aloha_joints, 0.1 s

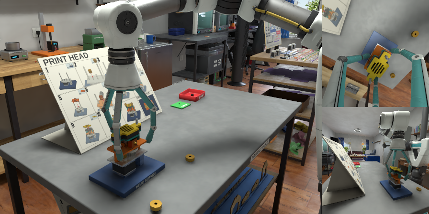R joints 120 -8 -109 75 -61 77 68, 451 232 88, 0 0 -100, -99 -14 0, 84, tips 0 -25 200, 51 30 200, -51 31 200. Torso joints 277. Base. Camera -46 624 415, 65 -68 -34, -72 -69 0
[2.086, -0.147, -1.895, 1.304, -1.062, 1.339, 1.185, 0.48, 0.000, -0.025, 0.200, 0.051, 0.030, 0.200, -0.051, 0.031, 0.200, 0.277, 0.000, 0.000, 0.000]

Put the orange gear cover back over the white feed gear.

[2.093, -0.143, -1.889, 1.305, -1.057, 1.347, 1.180, 0.50, 0.000, -0.028, 0.200, 0.053, 0.031, 0.200, -0.053, 0.032, 0.200, 0.277, 0.000, 0.000, 0.000]
